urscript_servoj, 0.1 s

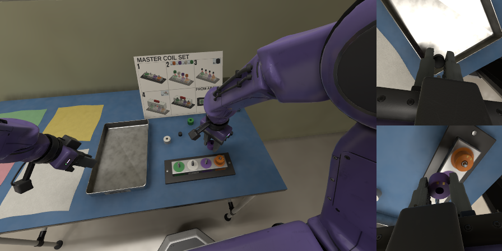R joints 162 -12 9 123 25 -44 69, 416 -168 114, 1 0 -100, -83 -56 0, 32. L joints 170 -15 -14 133 66 -49 -83, 415 246 154, 22 -22 -95, -71 -71 0, 18. Torso joints 741. Base. Head -12 50. Camera 126 -16 603, 63 -13 -77, -21 -98 0
servoj([2.8326, -0.2106, 0.1582, 2.1421, 0.4412, -0.7745, 1.2071]) # right
rq_move(169) # right
servoj([2.9591, -0.2680, -0.2428, 2.3204, 1.1432, -0.8519, -1.4480]) # left
rq_move(206) # left
set_torso([0.741])
set_base([0.000, 0.000, 0.0000])
set_head([-0.2111, 0.8735])

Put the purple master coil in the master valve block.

servoj([2.8817, -0.2261, 0.2143, 2.1967, 0.4581, -0.7625, 1.4243]) # right
rq_move(196) # right
rq_move(255) # left
set_base([0.000, 0.000, -0.0001])
